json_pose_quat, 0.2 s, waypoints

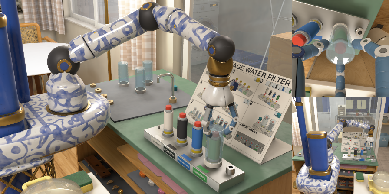R 351 -457 163, 1 0 -100, -30 -95 0, 47, tips 0 -32 147, 28 16 146, -27 16 146. Base. Camera -338 -1121 659, 51 77 -38, 83 -55 -1
{"arm": {"position": [0.351, -0.457, 0.163], "rotation": [0.001, -0.989, 0.150, -0.004], "gripper": 0.047, "thumb": [0.000, -0.032, 0.147], "index": [0.028, 0.016, 0.146], "middle": [-0.027, 0.016, 0.146]}, "base": [0.000, 0.000, 0.000]}

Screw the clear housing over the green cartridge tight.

{"arm": {"position": [0.350, -0.458, 0.161], "rotation": [0.002, -0.919, 0.394, -0.002], "gripper": 0.033, "thumb": [0.000, -0.015, 0.141], "index": [0.009, 0.005, 0.139], "middle": [-0.009, 0.004, 0.138]}}
